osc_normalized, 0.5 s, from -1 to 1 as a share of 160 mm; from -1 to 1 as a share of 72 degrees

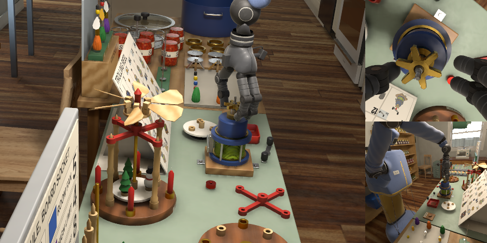R 661 99 179, 1 0 -100, -59 81 -1, 67, tips 0 -45 173, 15 45 174, -15 44 174. Base. Camera 643 1600 807, 9 -91 -41, -99 -13 7

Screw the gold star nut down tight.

[-0.012, 0.018, 0.025, 0.000, 0.000, 0.000, 0.12, 0.000, 0.000, 0.000, 0.000, 0.000, 0.000, 0.000, 0.000, 0.000, 0.000, 0.000, 0.000]
